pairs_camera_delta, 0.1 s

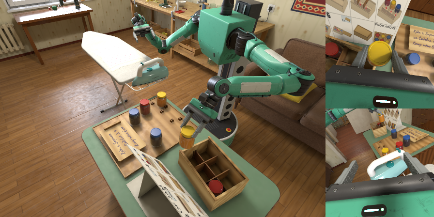R -116 -477 1247, 32 81 -49, -95 28 -16, 110. L 106 88 740, -52 83 19, -63 -53 58, 55. Base. Camera 803, -1 -74 -67

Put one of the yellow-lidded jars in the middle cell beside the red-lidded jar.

R: position x=+0 y=+0 z=+0 rotation rx=-0.1 ry=+0.0 rz=+0.0 | L: position x=+33 y=+36 z=-24 rotation rx=-0.4 ry=-1.4 rz=-1.5 grip=-11 | base forward=+0 left=+0 turn_left=+0.0
